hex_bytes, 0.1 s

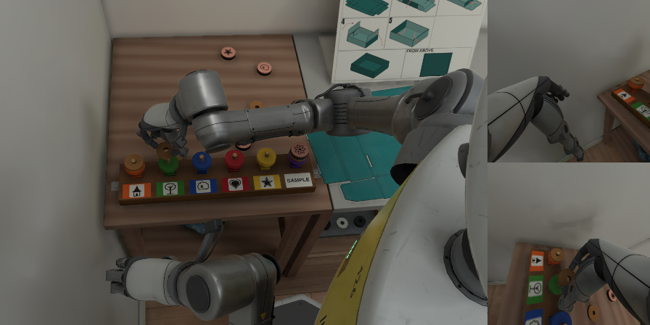R -113 828 517, 9 99 -9, -89 12 43, 22, tips 15 24 122, 17 75 123, 7 49 68, -11 47 60. L -105 791 242, -3 94 35, 100 2 4, 104, tips 9 10 133, 25 -112 135, 6 -113 135, -11 -113 131. Base. Camera 1718, 6 86 51, 100 -7 0

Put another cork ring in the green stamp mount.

7FE8068047F47F37EDF087F37DA80D7F5821808800800800800800800800800800800800800000800800800800800800800800800800800800800800800
